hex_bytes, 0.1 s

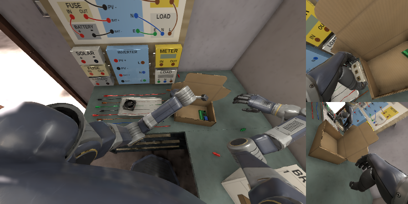R 516 516 325, -8 87 48, -75 -37 55, 56, tips 15 12 124, 21 82 125, 4 82 126, -12 83 121, -27 85 109. L 157 545 373, 0 100 0, -7 0 -100, 71, tips 15 -3 125, 21 -89 125, 4 -89 125, -13 -86 122, -28 -86 110. Base. Head 20 55. Camera 665, 0 83 56, 100 0 0

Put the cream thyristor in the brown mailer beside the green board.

8008008008008008006BD80080080080080080080080080080080080080080080090D8257FD7FF807831699800800800800800800800800800800800800800800800800800800800800
